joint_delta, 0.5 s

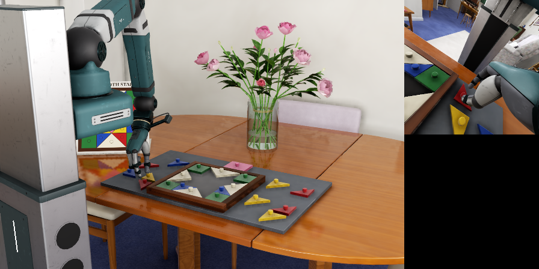R joints -30 66 100 53 -158, 350 137 762, 5 -23 -97, -97 -22 0, 11, tips 16 28 124, 15 65 126, 6 44 74. Torso joints 703. Base. Camera -628 -1034 1338, 70 65 -29, 68 -73 -1

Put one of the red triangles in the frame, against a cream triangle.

R507520488487490499t500500500i500500500m500500501 B500500500
